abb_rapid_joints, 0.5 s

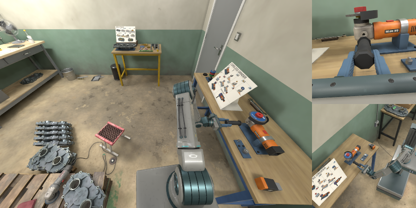R joints 7 65 -29 113 -98 63 -1, 388 -448 63, -18 -98 0, -98 18 -1, 36. Torso joints 538. Base. Camera 5 139 703, 71 -10 -70, -14 -99 0
MoveAbsJ [6.8,64.7,-29.4,112.9,-98.4,63.2,-0.8], vmax, fine, tool0;
g_MoveTo 36.1;
Set_torso [538.4];
Set_base [0.0,0.0,0.0];

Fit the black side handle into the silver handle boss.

MoveAbsJ [8.9,64.0,-31.4,111.7,-101.1,61.3,-1.4], vmax, fine, tool0;
g_MoveTo 1.2;
